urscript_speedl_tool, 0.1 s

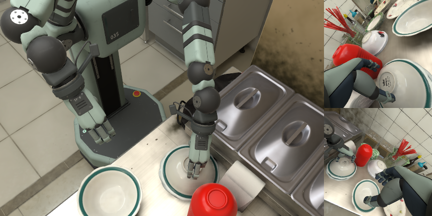R -130 582 369, 12 97 20, 53 11 -84, 50, tips 13 8 105, 18 71 106, 3 71 105, -10 72 102. L 93 792 373, -4 100 5, 7 -5 100, 72, tips 12 3 104, 20 -82 106, 6 -81 105, -8 -34 55. Camera 884, 1 82 58, 100 -1 0

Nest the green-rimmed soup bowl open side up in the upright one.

speedl(in_tool([0.000, 0.000, 0.000, 0.00, 0.00, 0.00]), a=5) # right
rq_move(95) # right
set_thumb([0.000, 0.000, 0.000]) # right
set_index([0.000, 0.000, 0.000]) # right
set_middle([0.000, 0.000, 0.000]) # right
set_ring([0.000, 0.000, 0.000]) # right
speedl(in_tool([0.000, -0.001, 0.025, 0.00, 0.00, 0.00]), a=5) # left
rq_move(30) # left
set_thumb([0.000, 0.000, 0.000]) # left
set_index([0.000, 0.000, 0.000]) # left
set_middle([0.000, 0.000, 0.000]) # left
set_ring([0.000, 0.000, 0.000]) # left
